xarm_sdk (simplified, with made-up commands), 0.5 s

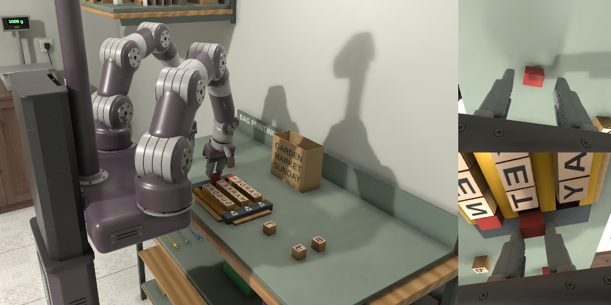R 387 160 883, 0 34 -94, -100 -1 0, 28. L 384 392 875, 0 -1 -100, 99 -10 0, 52. Base. Camera -261 -966 1526, 49 78 -40, 85 -53 2
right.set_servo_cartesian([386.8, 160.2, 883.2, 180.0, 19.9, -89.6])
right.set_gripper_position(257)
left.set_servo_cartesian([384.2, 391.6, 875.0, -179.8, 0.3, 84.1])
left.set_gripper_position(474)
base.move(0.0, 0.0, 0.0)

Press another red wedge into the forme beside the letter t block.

right.set_servo_cartesian([387.4, 158.3, 882.7, 180.0, 19.9, -89.6])
right.set_gripper_position(168)
left.set_servo_cartesian([384.6, 389.9, 874.6, -179.8, 0.3, 84.1])
